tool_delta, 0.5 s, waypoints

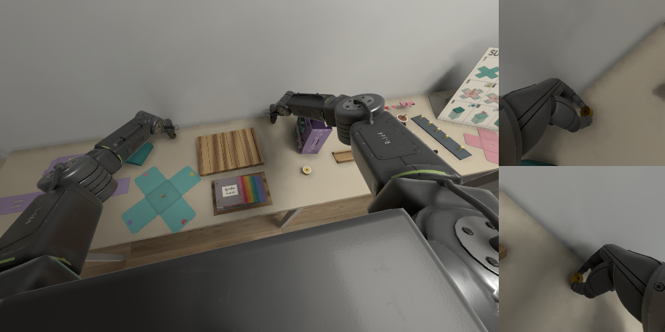R 116 604 609, 0 100 0, -20 0 98, 7, tips 13 25 104, 13 53 106, 6 38 53, -8 34 48, -18 34 43. L -358 606 515, 0 100 0, 20 0 -98, 7, tips 12 -26 104, 13 -54 105, 5 -37 54, -8 -35 48, -18 -34 43. Base. Head -12 60. Camera 1420, 0 87 50, 100 0 0

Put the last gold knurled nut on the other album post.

R511480471500500475493t501515495i502485495m500500500r499501499l500501500 L498550460501511512493t502486496i502513496m500499499r499499499l500499500 B500500500 E500500
